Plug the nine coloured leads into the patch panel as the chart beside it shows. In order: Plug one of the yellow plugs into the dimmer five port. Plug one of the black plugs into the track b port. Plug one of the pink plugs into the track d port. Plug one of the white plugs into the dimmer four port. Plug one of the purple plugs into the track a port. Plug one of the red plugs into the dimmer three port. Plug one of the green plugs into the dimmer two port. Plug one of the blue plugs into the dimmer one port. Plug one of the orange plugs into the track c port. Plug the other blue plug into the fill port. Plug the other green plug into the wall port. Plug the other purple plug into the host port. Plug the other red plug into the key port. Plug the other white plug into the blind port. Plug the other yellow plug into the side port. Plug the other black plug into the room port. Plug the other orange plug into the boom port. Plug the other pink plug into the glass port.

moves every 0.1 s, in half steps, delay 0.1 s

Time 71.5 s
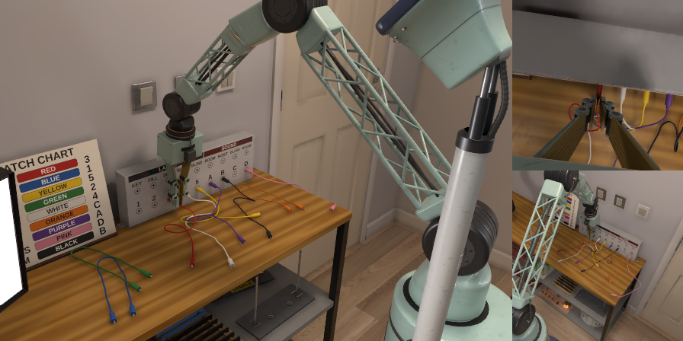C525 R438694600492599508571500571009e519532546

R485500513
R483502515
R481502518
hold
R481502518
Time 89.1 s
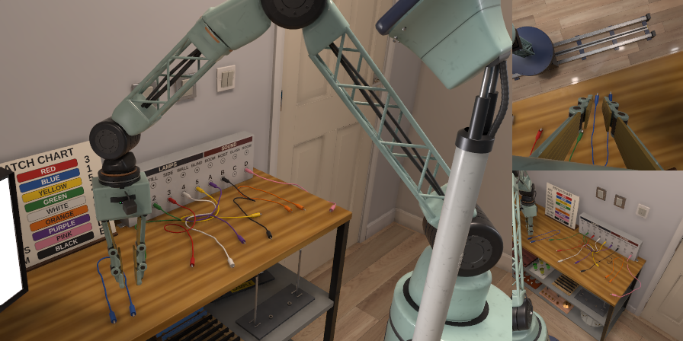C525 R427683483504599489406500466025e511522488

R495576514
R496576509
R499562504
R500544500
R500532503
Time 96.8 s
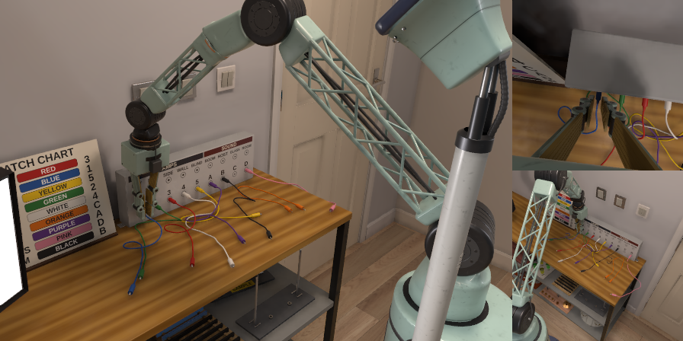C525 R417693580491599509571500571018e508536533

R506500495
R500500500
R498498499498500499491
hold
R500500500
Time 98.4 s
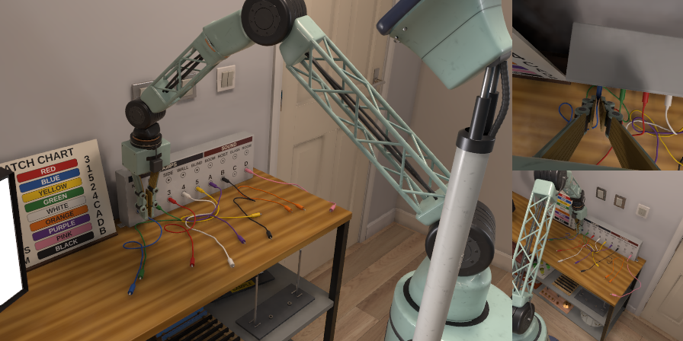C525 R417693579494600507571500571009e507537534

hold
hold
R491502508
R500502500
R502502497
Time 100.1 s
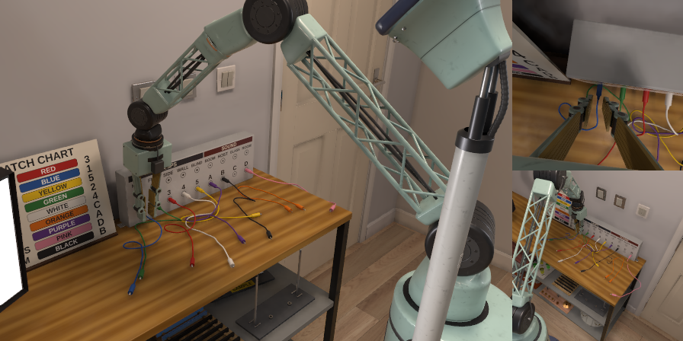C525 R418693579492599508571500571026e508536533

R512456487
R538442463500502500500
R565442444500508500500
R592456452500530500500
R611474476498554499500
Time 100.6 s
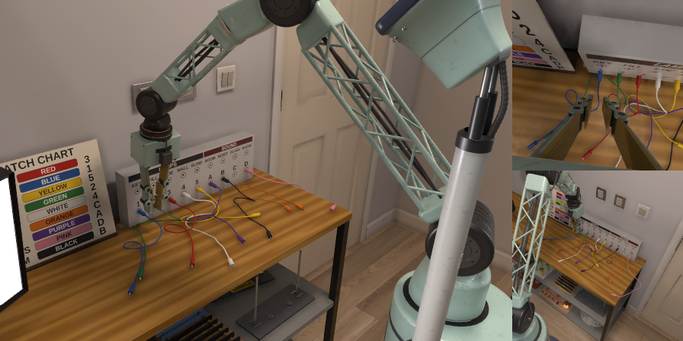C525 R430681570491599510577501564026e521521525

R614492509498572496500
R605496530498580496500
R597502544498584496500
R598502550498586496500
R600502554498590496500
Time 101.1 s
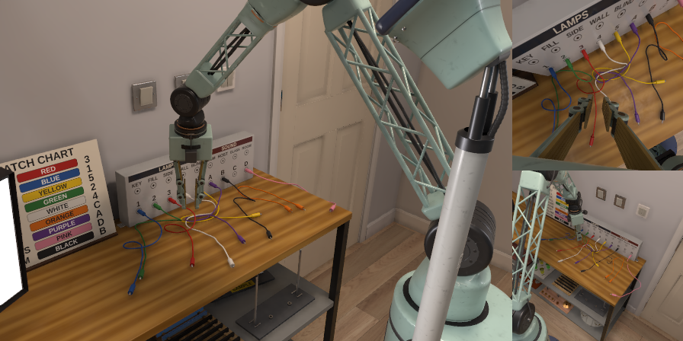C525 R460679578499599512600502490026e534513526

R606502556498594496500
R608502557499596494500
R610502556499596494500
R608504557501596496500
R609502558501596496500
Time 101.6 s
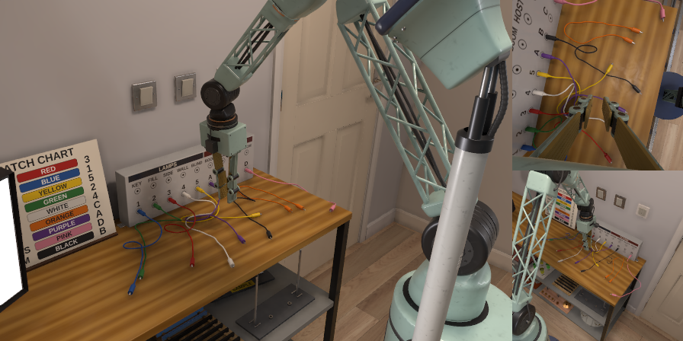C525 R485680591507599507564501423026e544510536

R609502555501596496500
R608502557501596496500
R609502555501596496500
R610504556500596497500
R610502556500594497500
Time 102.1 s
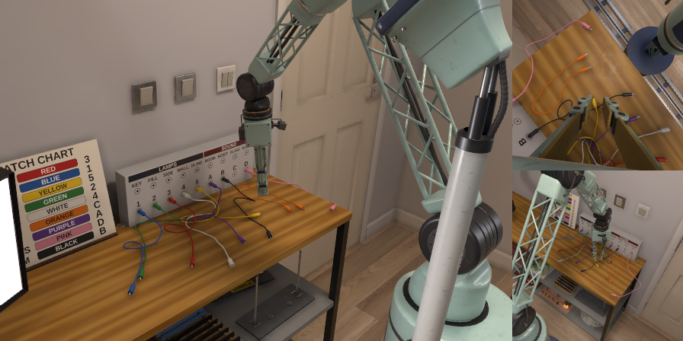C525 R513680605510599497482499402026e558509548

R609502558501592496500
R602502555501578496500
R592502547501554496500
R575500537501530496500
R552500527501514496500
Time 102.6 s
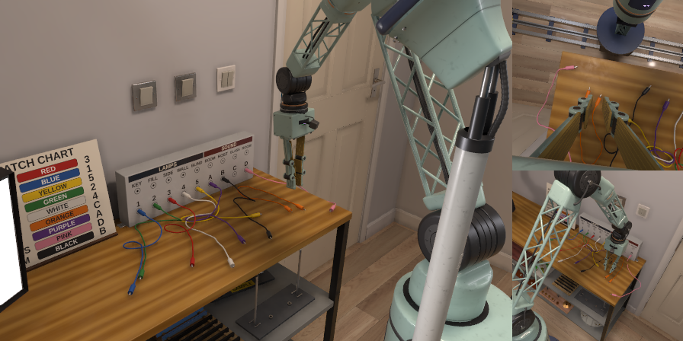C525 R538680617507599490429498429026e572509557

R532500517
R514502508
hold
hold
R499500502501500498500
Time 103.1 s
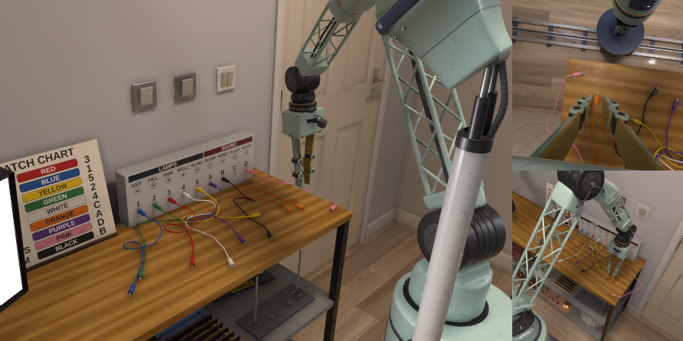C525 R542680619508599491428499431026e574509559

hold
R500500500
hold
hold
R496522505
R494544508
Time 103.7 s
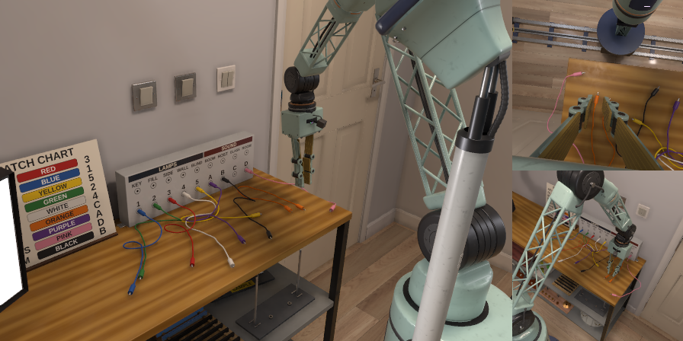C525 R542683620508599491428500431026e573509559

R490570510
R490578510
R492576507
R498562503
R500542500
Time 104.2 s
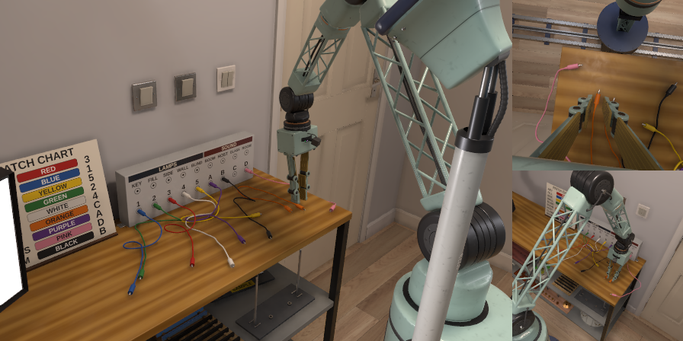C525 R540700622509599490428500431026e566520571

R500530500
R500514500
hold
R500500500
R500502500502500501474
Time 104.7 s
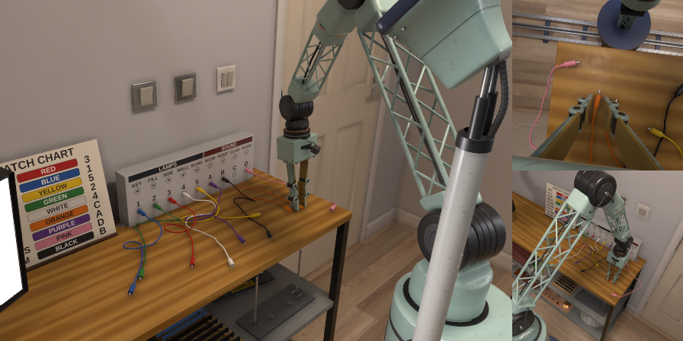C525 R540704622509599491428500431026e565521573

hold
hold
R500500500498500499500
hold
hold
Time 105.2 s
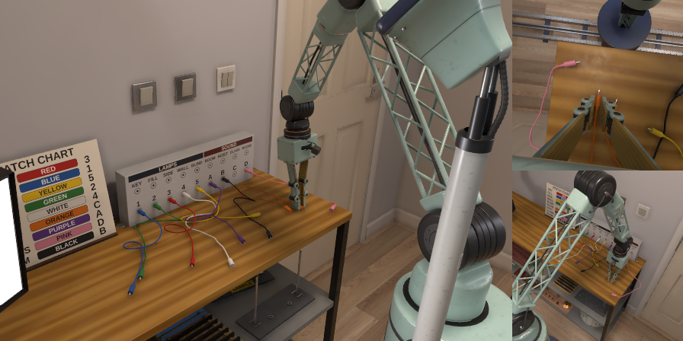C525 R540704622508599491428500431012e565521573

hold
hold
R500478500500498500500
R499454502500490500500
R491436506500462500500
R480440510500430500500
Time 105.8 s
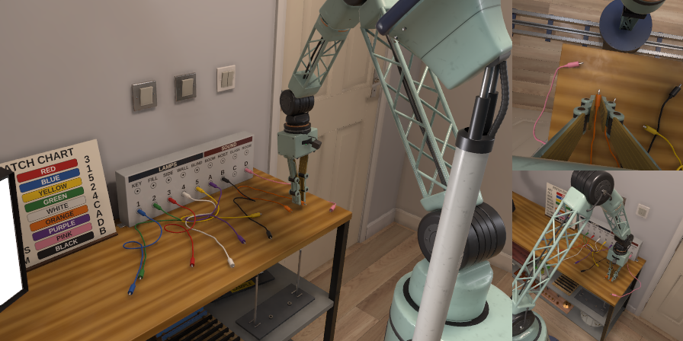C525 R539696622509599493437500422012e567517568

R469452511500412497500
R462468517500408497500
R457482520500406500500
R455488519500406500500
R451492521502406501500
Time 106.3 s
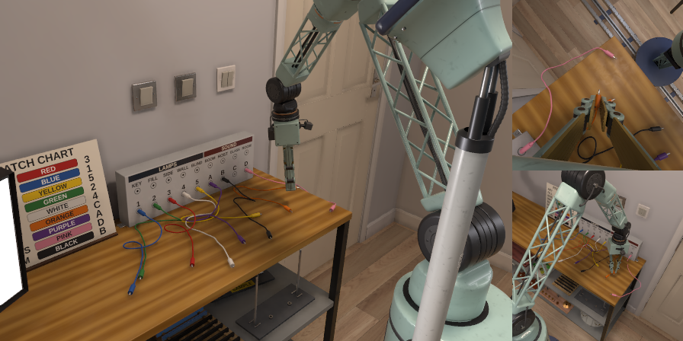C525 R528687627512599503524499403012e563515562

R451496521502408501500
R454498520500410503500
R457500520500414503500
R459500521500418503500
R460500522502420501500
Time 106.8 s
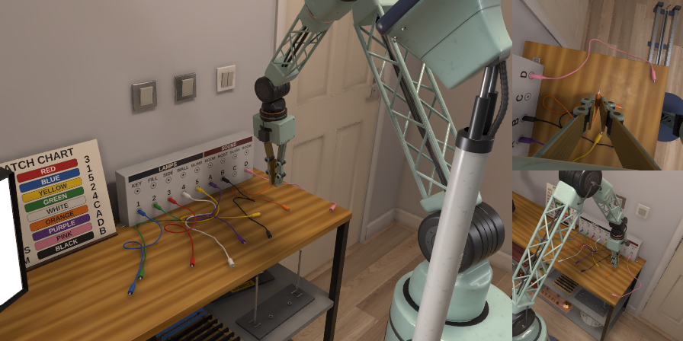C525 R518687632507599510582499443012e558516560

R464502521502422501500
R465504519500426503500
R467504520500428503500
R467504523500428503500
R467506523499430502500
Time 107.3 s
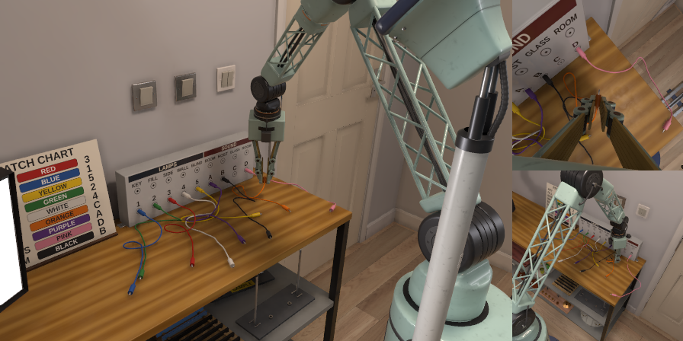C525 R508688638499599512600500509012e557518563

R467506523500432500500
R468508526502432501500
R468510526500432503500
R462514534500440503500
R450516545500460503500
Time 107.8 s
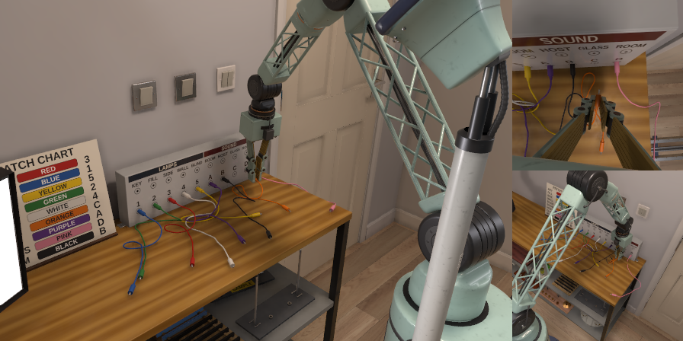C525 R498690646493599508574500567012e554523569

R450520550502480501500
R460518540
R475510523
hold
R499500502
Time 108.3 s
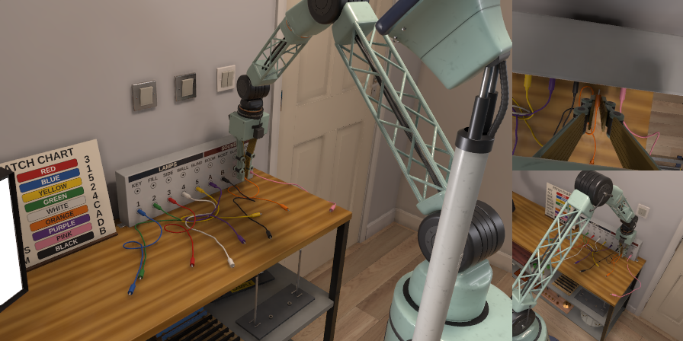C525 R491694653492599508571500571012e549531575

hold
hold
hold
hold
hold
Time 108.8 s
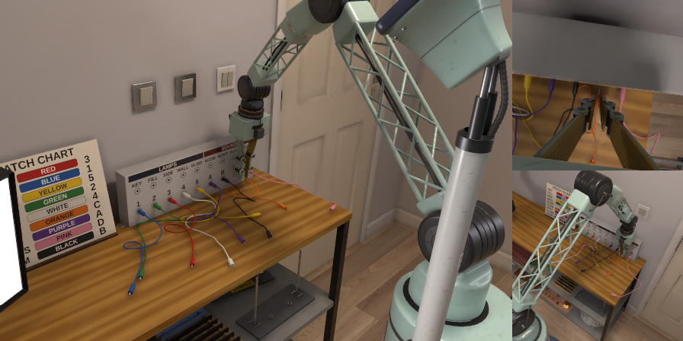C525 R491694653492599509571500571012e549530575

hold
R499500502
R495500504
R494500505
R492500507
R492500507
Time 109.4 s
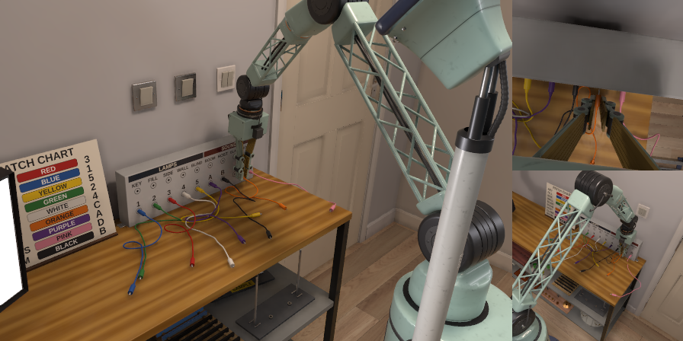C525 R489694654492599509571500571012e549531576

R492500507
R492500507
R491500508
R490498510
R491498508
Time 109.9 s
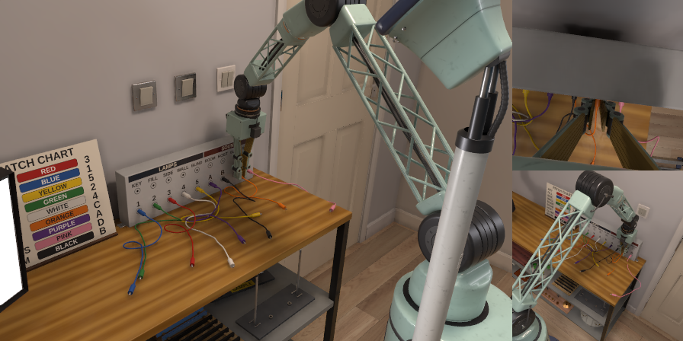C525 R488694656493599508571500570012e547533577

R491498508
R490498510
R487498510
R486498512
R486498512
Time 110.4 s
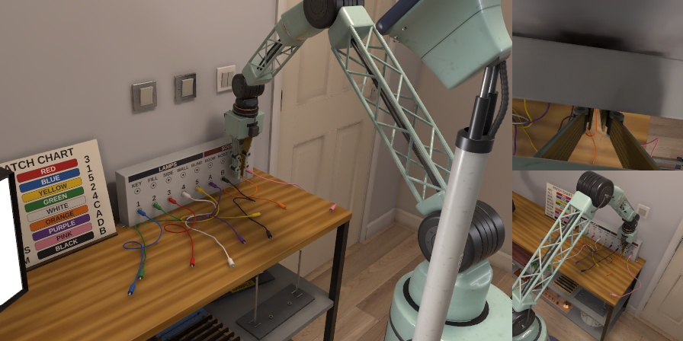C525 R486694657493599508571500570012e546535578

R485498513
R483498515
hold
hold
R494498505
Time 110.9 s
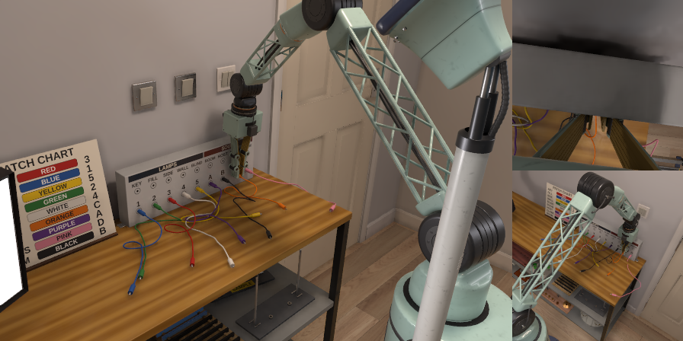C525 R486694658493600507571500571012e546536579

R500500500
hold
hold
hold
R498498499500498500513
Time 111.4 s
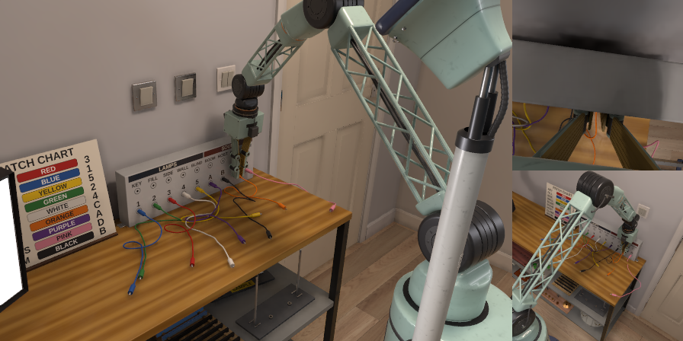C525 R486694658492599508571500571012e546535578

hold
hold
hold
hold
hold
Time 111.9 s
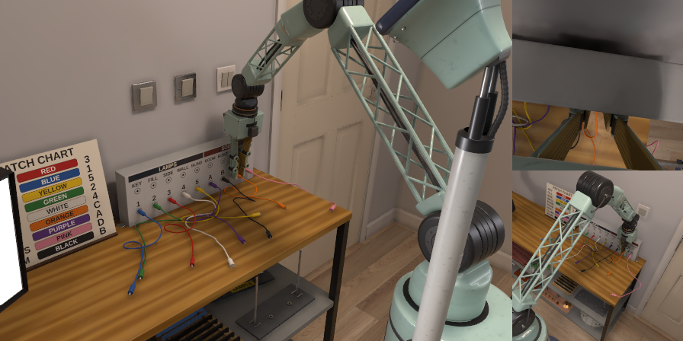C525 R486694658492599509570500571025e546534577

R503488500
R506466495
R525446477
R552440449
R556448420500492500500
R536464394500480500500
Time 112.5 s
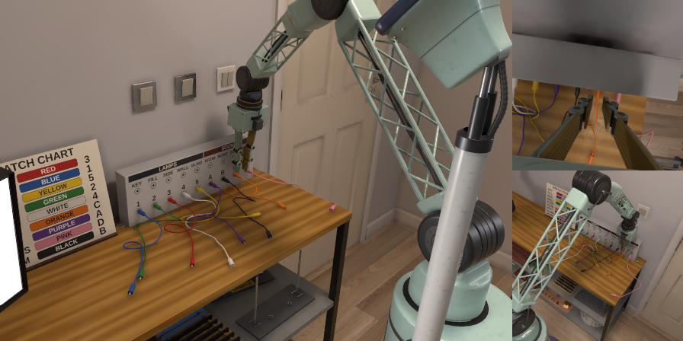C525 R494682648491599510569500572025e555522567

R500482382497466498500
R468492377497454498500
R445500380495446496500
R435502380495440496500
R434502382496438499500
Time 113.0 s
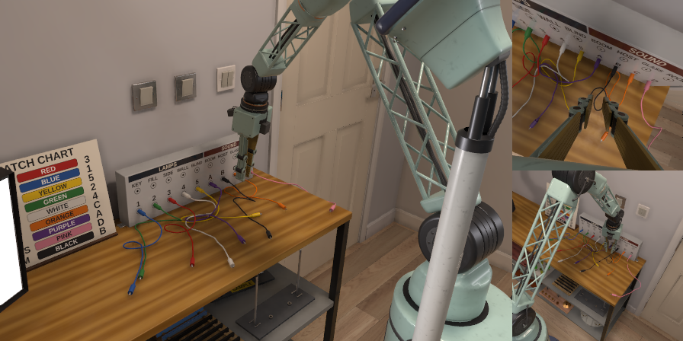C525 R488679620489599507539498592025e553512550

R433502383496438499500
R434502385496440499500
R433504383494440501500
R434502382494440501500
R433502383496438502500
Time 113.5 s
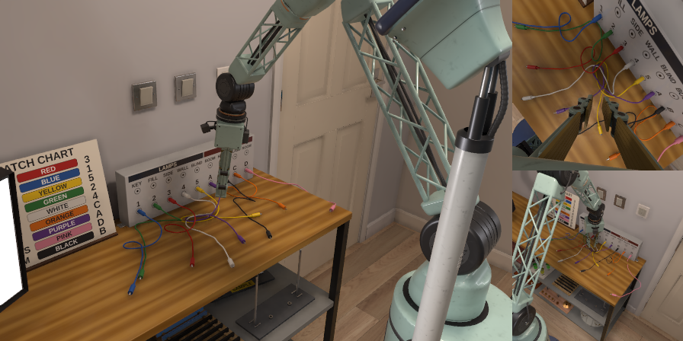C525 R471679590489599500485498599025e544511537

R431502382496438502500
R433502383494440501500
R433502383494440501500
R433504383496438502500
R434502382496438502500
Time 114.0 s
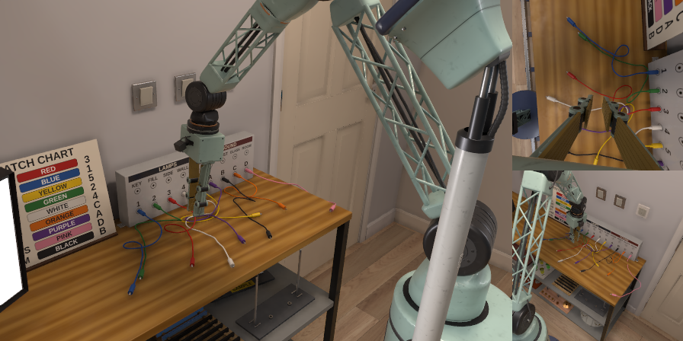C525 R454680560492599494436499577025e534512524

R434502382494440501500
R433502383494440501500
R433504383496440502500
R434504382496442502500
R434502382496448502500
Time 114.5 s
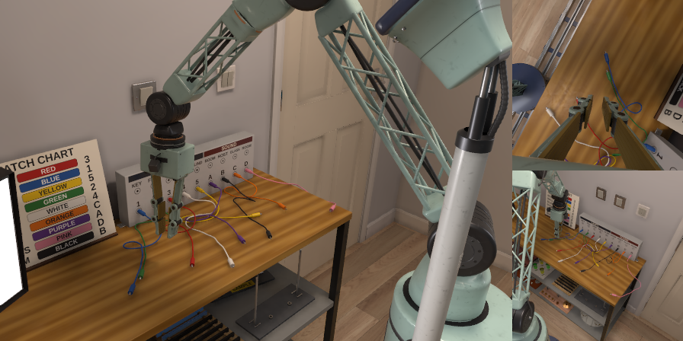C525 R435680526498599490404500527025e522517510

R437504392496458502500
R444502405496472502500
R457502424496486502500
R470502447496494502500
R481502468
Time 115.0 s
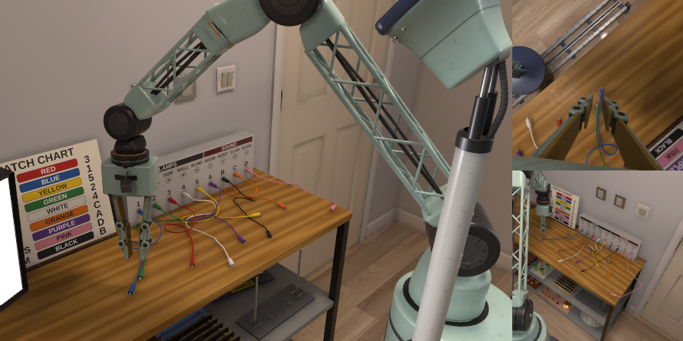C525 R423680505501599489400501505025e513522499

R490502487
hold
hold
hold
hold
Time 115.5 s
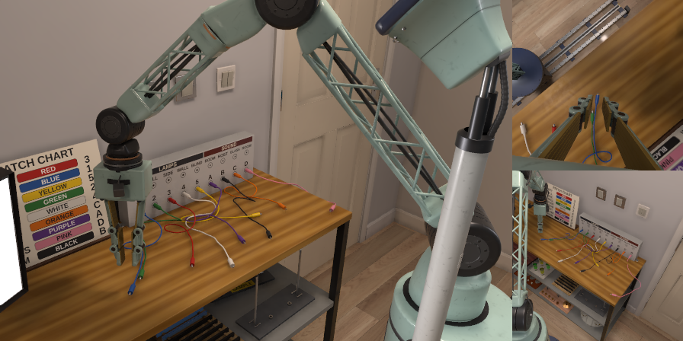C525 R422680503500599488400500505025e512522498

R499520504
R500544510
R499570514
R498578513
R498574509
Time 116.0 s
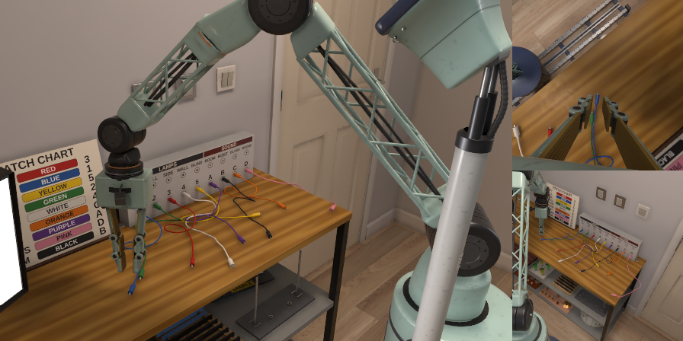C525 R422691505500599488400501505025e506528501

R501562506
R502544501
R500530500
R500516500
R500506500
